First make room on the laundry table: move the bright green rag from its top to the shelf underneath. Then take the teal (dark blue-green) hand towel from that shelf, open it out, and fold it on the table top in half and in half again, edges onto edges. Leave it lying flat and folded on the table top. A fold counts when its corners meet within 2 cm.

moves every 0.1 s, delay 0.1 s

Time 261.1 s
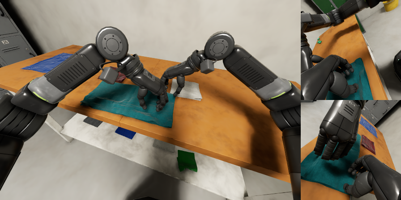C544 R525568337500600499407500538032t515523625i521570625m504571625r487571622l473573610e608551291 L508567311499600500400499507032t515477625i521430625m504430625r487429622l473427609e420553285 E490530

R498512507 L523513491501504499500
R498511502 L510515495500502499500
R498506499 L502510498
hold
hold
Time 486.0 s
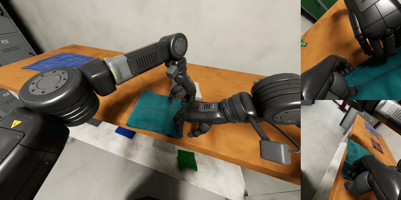C544 R533574292494600503411493545019t515529624i521563625m504564625r488565621l472567609e631547262 L534576327481598505404481522045t515483624i520423626m504423626r487423621l473421609e461535287 E490530

R508492495
R511496494500499500500
R511498493500498500500
R510498494 Lm500497500
R506498496500499500500
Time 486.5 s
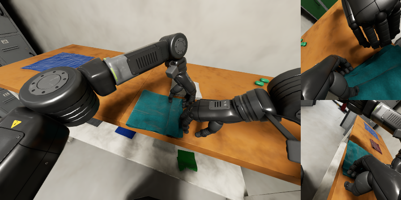C544 R538570290494600503410493544019t515529624i521563625m504564625r488565621l472567609e634547257 L534576327481598505404481522045t515483624i520423626m504423626r487423621l473421609e461535287 E490530

hold
Li501500499
R499499499
R499499499
R495500500501498502500
R490500501502496504500
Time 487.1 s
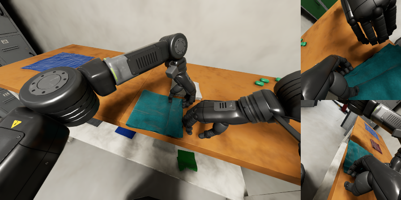C544 R540570289493600503410493543019t515529624i521563625m504564625r488565621l472567609e635548254 L534576327481598505404481522045t515483624i521423625m504423625r487423621l473421609e461535287 E490530

R488500502502496506500 Lm499498502
R487500502503496506500
R488501502503496506500
R488501502502495506500
R488501503502495506500 Lm500497501
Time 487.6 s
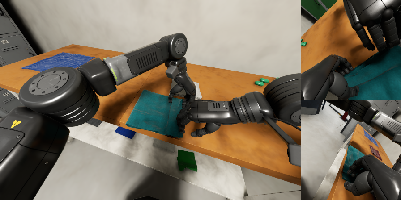C544 R534571291484598506408482536019t515529624i521563625m504564625r488565621l472567609e634549255 L534576327481598505404481522045t515483624i521423625m504423625r487423621l473421609e461535287 E490530

R487500503502496506500
R488501502502496505500
R489502502502496505500
R492506501
R495510500501499501500
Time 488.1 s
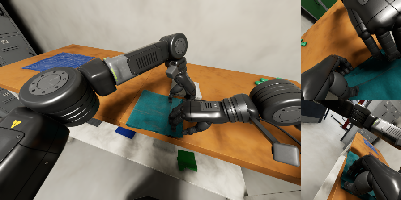C544 R527572292473596508408472527019t515529624i521563625m504564625r488565621l472567609e633550257 L534576327481598505404481522045t515483624i521423625m504423625r487423621l473421609e461535287 E490530

R495508500
R493505501
hold
hold
R499499499 Lm500497501
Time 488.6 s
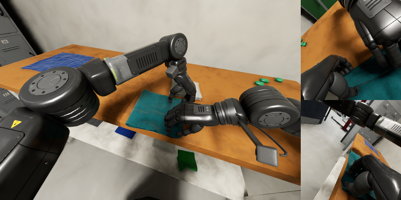C544 R525575293472596508408471526019t515529624i521563625m504564625r488565621l472567609e633551259 L534576327481598505404481522045t515483624i521423625m504423625r487423621l473421609e461535287 E490530

hold
Rt500498500i500504501m500502500r500502500l500502500
Rt500491500i500510501m500508500r500508500l501508500
R500498500t500487499i500511500m500510500r500509500l501510500
Rt500487500
R500498500t500490500l500503500
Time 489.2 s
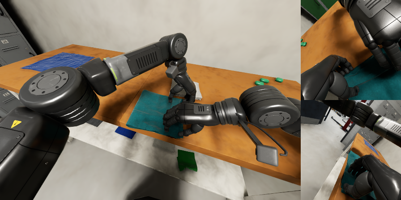C544 R525575293472596508408471526036t515521624i521572625m504573625r488573621l473575609e633551260 L534576327481598505404481522045t515483624i521423625m504423625r487423621l473421609e461535287 E490530

R500498500t499493500
hold
Rt500497500
R499499499t500499500
Rt500501500
Rt500502501
Rt500502501 Lm500496501
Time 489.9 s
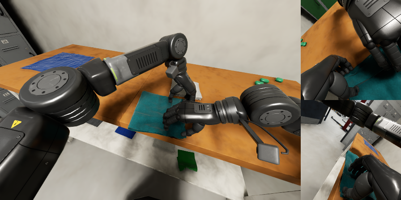C544 R525575294472596508408471526044t515515624i521574625m504575625r488575621l473577609e633551260 L534576327481598505404481522045t515483624i521423625m504423625r487423621l473421609e461535287 E490530

Rt500502501
R499499498t500502500
Rt500502500
Rt500502500
Rt500502500
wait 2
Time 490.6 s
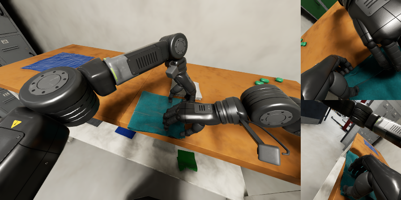C544 R525575293472596508408471526040t515519625i521574625m504575625r488575621l473577609e633551259 L534576327481598505404481522045t515483624i521423625m504423625r487423621l473421609e461535287 E490530

R500493498499500499500 Lm500497501
R500487497499500498500
R497488493499499496500e496492508
R494493489499498495500
R493497487499498496500
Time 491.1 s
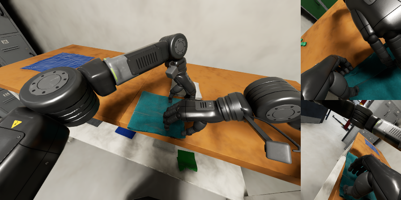C544 R525571292476597507407475526040t515520625i521574625m504575625r488575621l473577609e632549261 L534576328481598505404480522045t515483624i521423625m504423625r487423621l473421609e461535287 E490530

R492500487499498497500
R491502489499498498500
R490505492
R489507495500499499500
R490507497
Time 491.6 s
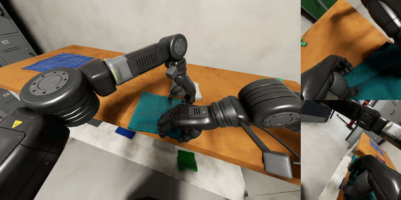C544 R521573287480598504405479523040t515520625i521574625m504575625r488575621l473577609e629548267 L534576328481598505404481522045t515483624i521423625m504423625r487423621l473421609e461535287 E490530

R493504498
hold
hold
hold
R498500502
R497500504 Lm499497502
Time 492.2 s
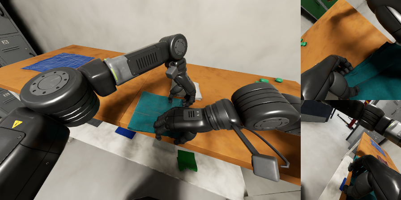C544 R519575286480598504405480523040t515520625i521574625m504575625r488575621l473577609e627548270 L534576328481598505404480522045t515483624i521423625m504423625r487423621l473421609e461535287 E490530

R497500505
R497500505
R497500504
R497499504 Lm500497501
R498499505
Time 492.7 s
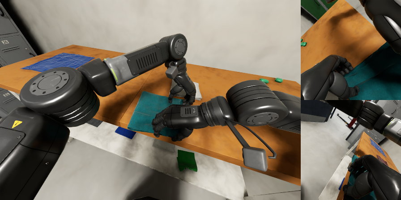C544 R517575289480598504405480523040t515520625i521574625m504575625r488575621l473577609e626549272 L534576328481598505404481522045t515483624i521423625m504423626r487423621l473421609e461535287 E490530

R500499505
R502499504
R502499503
R501499502
hold
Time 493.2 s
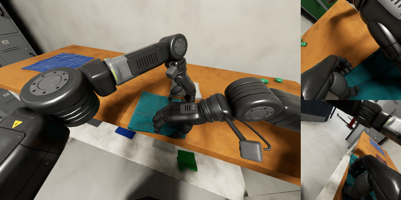C544 R518575292480598504405480523040t515520625i521574625m504575625r488575621l473577609e625549272 L534576328481598505404481522045t515483624i521423625m504423626r487423621l473421609e461535287 E490530

hold
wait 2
R499497494501501499500
R498495489
R499493489500501499500 Lm500496500
R502492491500502498500
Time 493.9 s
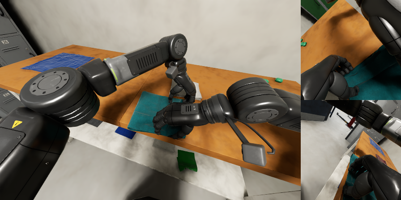C544 R518574290481598505405480524040t515520625i521574625m504575625r488575621l473577609e625548272 L534576328481598505404481522045t515483624i521423625m504423626r487423621l473421609e461535287 E490530

R504489494500503497500
R506488496499504497500 Lm500497501
R508491499499504497500 Li499500501
R510495500499503498500
R512497500499502498500 Lm500497502
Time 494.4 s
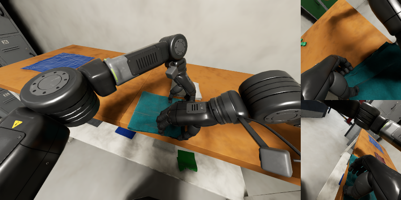C544 R521570288486599505406485529040t515520625i521574625m504575625r488575621l473577609e626546271 L534576328481598505404480522045t515483624i521423625m504423625r487423621l473421609e461535287 E490530

R513498499499502498500
R513499500499502498500
R513499500500502498500
R513499500500502498500
R512499500500502499500
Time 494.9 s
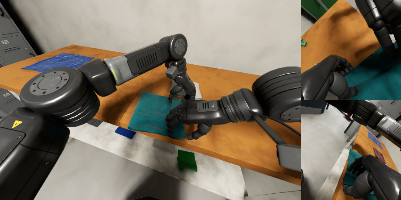C544 R529569288489599504406488533040t515520625i521574625m504575625r488575621l473577609e630546265 L534576328481598505404481522045t515483624i521423626m504423625r487423621l473421609e461535287 E490530

R512499500499502499500
R513499500499502498500 Li501500499m500497501
R513499500500502498500
R513499500500502498500
R512499500499502498500
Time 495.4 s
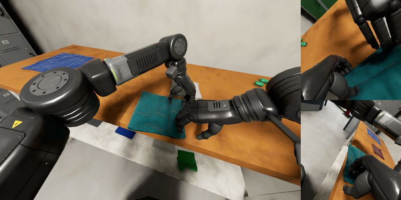C544 R536569289492600504407491537040t515520625i521574625m504575625r488575621l473577609e633547258 L534576328481598505404481522045t515483624i521423625m504423625r487423621l473421609e461535287 E490530

R511499500
R507499500500501499500
hold
hold
hold
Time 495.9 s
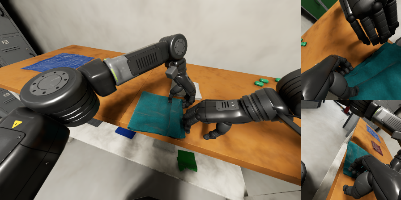C544 R541569289494600503408493539040t515520625i521574625m504575625r488575621l473577609e635548254 L534576328481598505404481522045t515483624i521423625m504423625r487423621l473421609e461535287 E490530

R494499499500499501500
R488499498
R486499498500498501500
R486499498501498501500
R486499498501498502500
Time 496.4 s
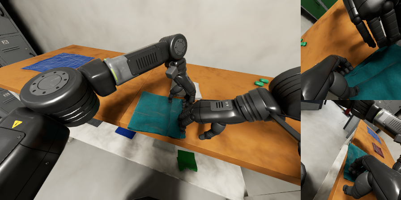C544 R536569289492600503407492537040t515520625i521574625m504575625r488575621l473577609e633548257 L534576328481598505404481522045t515483624i521423625m504423625r487423621l473421609e461535287 E490530

R486500497501498502500e496496508
R486500498500498502500
R487499498500498501500
R486499498500498501500
R486499498501498502500
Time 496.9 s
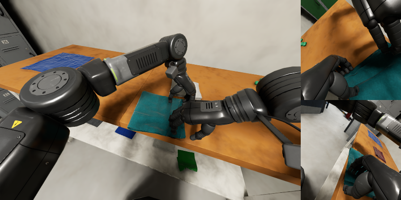C544 R529569288490599503406489533040t515520625i521574625m504575625r488575621l473577609e631546263 L534576328481598505404481522045t515483624i521423625m504423625r487423621l473421609e461535287 E490530

R486499498501498502500
R487499498501498501500
R487500498501498501500 Lm499497501
R486501498500498502500
R488504498500497502500
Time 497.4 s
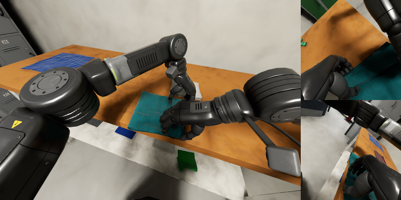C544 R522570287487599504406486530040t515520625i521574625m504575625r488575621l473577609e627545270 L534576328481598505404481522045t515483624i521423625m504423625r487423621l473421609e461535287 E490530

R491507499501497503500
R492509500501497503500
R493509501501497503500
R496507504501497502500 Lm500497501
R500505508
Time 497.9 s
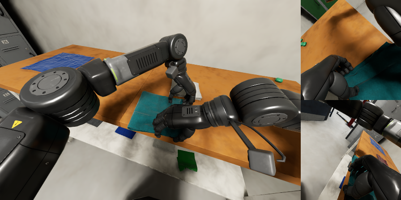C544 R518574288482598504405481524040t515520625i521574625m504575625r488575621l473577609e625547272 L534576328481598505404481522045t515483624i521423625m504423625r487423621l473421609e461535287 E490530

R502502509500499501500
R502500509
R502499506
hold
Lm500497502
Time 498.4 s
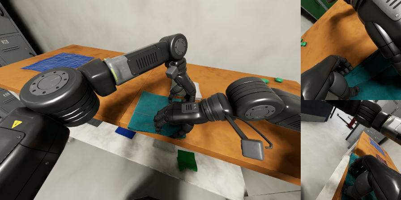C544 R519575292480598504405480523040t515520625i521574625m504575625r488575621l473577609e626549271 L534576328481598505404481522045t515483624i521423625m504423625r487423621l473421609e461535287 E490530

hold
R499499498
R498498496
R497498495501500499500
R496498494
R496498494
R495499495 Lm500496501
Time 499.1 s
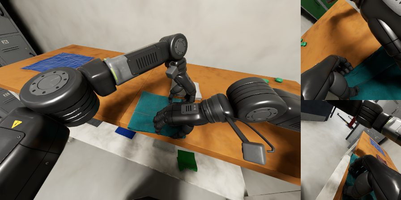C544 R518575291481598505405481523040t515520625i521574625m504575625r488575621l473577609e626549272 L534576328481598505404481522045t515483624i522423625m504423626r487423621l473421609e461535287 E490530

R495500497
R496501499
R498500501
R500500503 Lm500496501
R501499504
